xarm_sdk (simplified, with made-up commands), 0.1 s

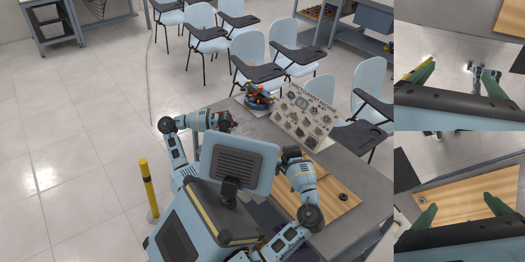R 520 43 174, 0 0 -100, 0 100 0, 110. L 379 396 172, 0 0 -100, 0 -100 0, 110. Base. Camera -257 -616 1395, 31 67 -67, 89 -46 -4
right.set_servo_cartesian([520.0, 43.3, 174.2, -180.0, 0.0, 180.0])
right.set_gripper_position(850)
left.set_servo_cartesian([378.9, 395.9, 172.4, 180.0, 0.0, 0.0])
left.set_gripper_position(850)
base.move(0.0, 0.0, 0.0)

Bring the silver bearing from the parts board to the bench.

right.set_gripper_position(541)
